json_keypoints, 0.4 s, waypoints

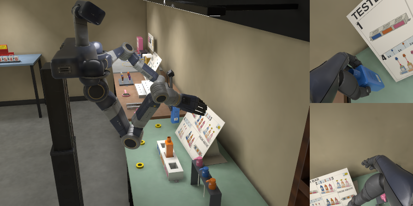R 511 -202 1292, 33 72 -61, 91 -42 0, 96, tips 15 -12 123, 21 106 124, 4 106 125, -13 107 122, -28 104 102. L 595 402 1012, 0 1 -100, -99 -11 0, 49, tips 15 -14 124, 21 -78 126, 4 -78 126, -13 -71 122, -27 -72 109. Base. Camera 127 -1352 1797, 17 91 -38, 98 -18 -1
{"right": {"points": [471.6, -287.6, 1366.0, 458.9, -177.0, 1292.7, 564.1, -226.0, 1292.3], "thumb": [15.0, -12.1, 123.1], "index": [21.1, 105.7, 124.2], "middle": [4.0, 106.3, 125.3], "ring": [-12.5, 106.7, 121.6], "little": [-28.1, 104.4, 102.2]}, "left": {"points": [595.9, 400.9, 1132.0, 561.0, 397.8, 1012.2, 629.7, 405.3, 1011.9], "thumb": [15.2, -13.6, 124.4], "index": [20.6, -77.7, 125.7], "middle": [3.8, -77.8, 126.1], "ring": [-12.7, -70.6, 121.8], "little": [-27.2, -72.1, 108.8]}, "base": [0.0, 0.0, 0.000]}

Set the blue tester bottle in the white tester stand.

{"right": {"points": [470.8, -286.6, 1366.6, 458.5, -176.4, 1292.6, 563.7, -225.4, 1293.2], "thumb": [14.9, -12.0, 123.1]}, "left": {"points": [573.6, 354.9, 1146.3, 547.0, 345.5, 1026.5, 598.2, 364.6, 1026.1], "thumb": [15.2, -24.6, 123.4], "index": [20.7, -70.6, 124.7], "middle": [3.8, -72.7, 125.1], "ring": [-12.6, -70.6, 121.8], "little": [-27.2, -71.9, 108.7]}, "base": [0.5, 0.3, 0.000]}
